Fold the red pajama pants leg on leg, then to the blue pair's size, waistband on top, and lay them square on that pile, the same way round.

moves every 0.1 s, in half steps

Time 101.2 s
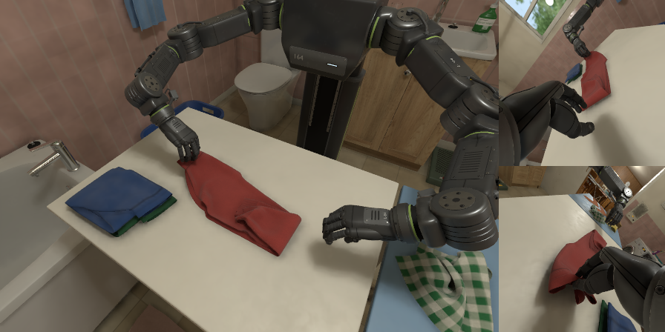C545 R458619380505600497583494444001t513533605i517547606m504546605r489540602l477541592e448574465 L544616315473596507589528465027t512481605i518442605m503441605r489441602l477439591e617576362

hold
R504494502
hold
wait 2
R507488499500500503500 L508498500
R513474493500500506500 L518498496499498501500
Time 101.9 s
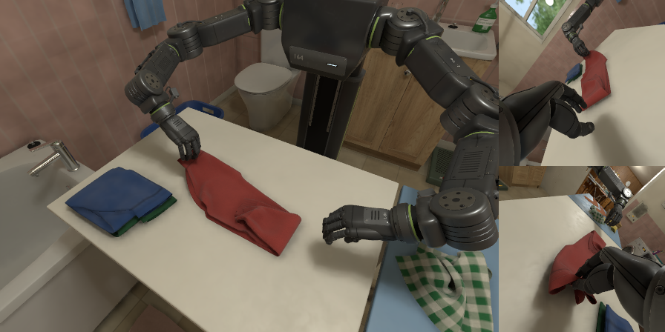C545 R459618380505600498583495444001t513533605i517547606m504546605r489540602l477541592e448573464 L544616315473596507589528465027t512481605i518442605m503441605r489441602l477439591e617576362

R521462488500498508500 L528498492500496503500
R527454485498498510500 L536498488
R534452484500500511500e505466482 L540498487501496501500e510496502
R537450481498500513500 L543498484501494501500e511492500
R540448478498500513500 L544498485501494501500
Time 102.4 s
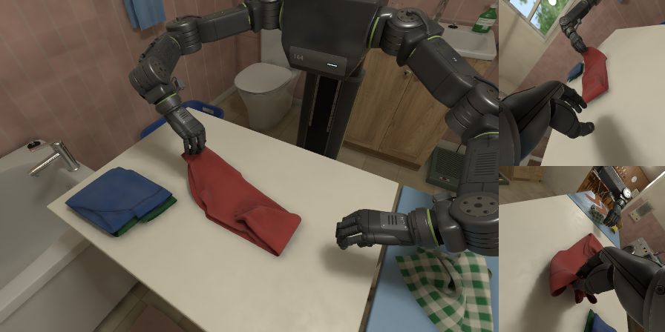C545 R464610376498600497583500445001t513533605i517547606m504546605r489540602l477541592e449568462 L551616312471596507590529467027t512481605i518442605m503441605r489441602l477439591e621576363

R546448476498500513500 L543498487500494503500
R553450471498500516500 L537500489500494503500
R560454467498502518500 L530500491
R567456463497502523500 L518498496
R572458459495504524500 L510498499
